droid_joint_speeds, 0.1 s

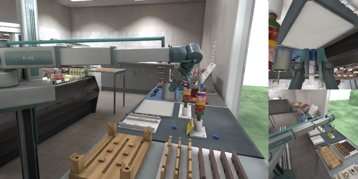R joints -43 93 219 219 36 -107 -107, 574 670 989, -56 24 -79, -40 -92 0, 13. Torso joints 632. Base. Camera 1110 -117 1167, -71 67 -20, 68 73 3

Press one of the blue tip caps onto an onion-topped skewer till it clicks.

[0.08, -0.02, -0.007, -0.007, 0.55, 0.27, 0.43, 1.00, 0.000, 0.000, 0.000, 0.00]
